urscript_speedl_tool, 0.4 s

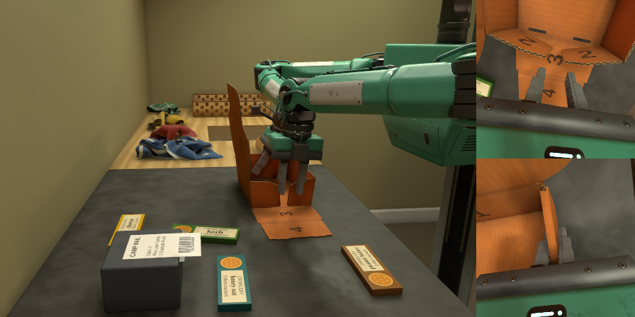R 52 350 1088, -52 85 -8, -15 0 99, 9. L 118 315 840, -6 100 -1, 99 6 16, 30. Base. Camera 382, 0 28 96, 100 0 0

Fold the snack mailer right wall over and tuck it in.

speedl(in_tool([0.003, -0.001, -0.006, 0.00, 0.00, 0.00]), a=5) # right
rq_move(255) # right
speedl(in_tool([0.000, 0.000, 0.000, 0.00, 0.00, 0.00]), a=5) # left
rq_move(184) # left
set_base([0.000, 0.000, 0.000])
